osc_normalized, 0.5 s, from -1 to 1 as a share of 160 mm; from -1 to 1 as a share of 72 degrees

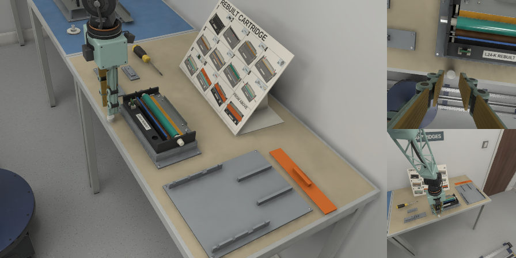R 508 -310 67, 0 0 -100, 0 -100 0, 36. Base. Camera 197 -1220 818, 43 62 -66, 86 -50 8

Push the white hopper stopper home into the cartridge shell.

[0.005, 0.008, -0.229, 0.000, 0.000, 0.000, 0.59, 0.000, 0.000, 0.000]
